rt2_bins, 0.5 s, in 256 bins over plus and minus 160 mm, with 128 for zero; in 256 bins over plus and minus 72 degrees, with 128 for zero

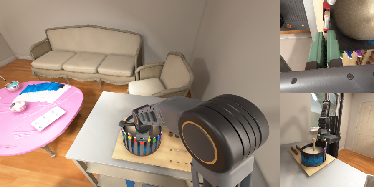R 359 225 972, 1 1 -100, 99 13 1, 5. Base. Camera 22 180 1574, 74 12 -66, 16 -99 0

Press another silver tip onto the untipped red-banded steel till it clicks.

0 129 128 132 128 128 128 200 128 128 128
